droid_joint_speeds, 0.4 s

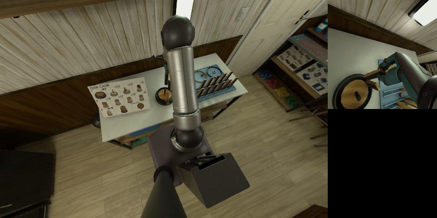R joints 6 46 -7 92 -15 15 33, 618 -126 235, -11 7 -99, 86 -49 -14, 7, tips 15 35 124, 24 56 126, 6 56 125, -10 42 57, -22 41 53. Torso joints 875. Base. Camera 2 131 919, 40 -15 -90, -35 -94 0

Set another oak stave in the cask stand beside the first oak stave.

[-0.06, 0.08, -0.06, 0.07, 0.01, -0.13, 0.05, 1.00, 0.000, 0.000, 0.000, 0.000, 0.000, 0.000, 0.000, 0.000, 0.000, 0.000, 0.000, 0.000, 0.000, 0.000, 0.000, 0.000, 0.000, 0.000, 0.000]
